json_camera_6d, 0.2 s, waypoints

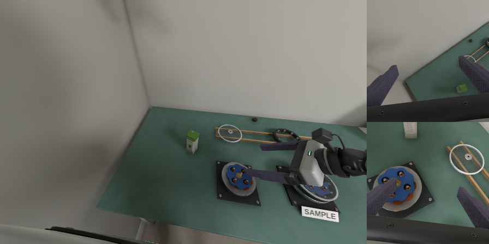R 275 138 453, -46 23 86, 70 -50 51, 128. L -99 -380 268, 40 18 90, 79 43 -44, 128. Base. Camera 517, 0 -72 -70
{"right": {"position": [0.275, 0.138, 0.453], "rotation": [-0.548, -0.833, -0.071, 0.697, -0.502, 0.512], "gripper": 0.128}, "left": {"position": [-0.099, -0.380, 0.268], "rotation": [0.463, -0.886, -0.026, 0.792, 0.426, -0.437], "gripper": 0.128}, "base": [0.000, 0.000, 0.000]}

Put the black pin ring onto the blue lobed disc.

{"right": {"position": [0.325, 0.120, 0.477], "rotation": [-0.400, -0.916, -0.019, 0.845, -0.377, 0.380], "gripper": 0.128}, "left": {"position": [-0.099, -0.380, 0.268], "rotation": [0.463, -0.886, -0.026, 0.792, 0.426, -0.437], "gripper": 0.128}, "base": [0.000, 0.000, 0.000]}
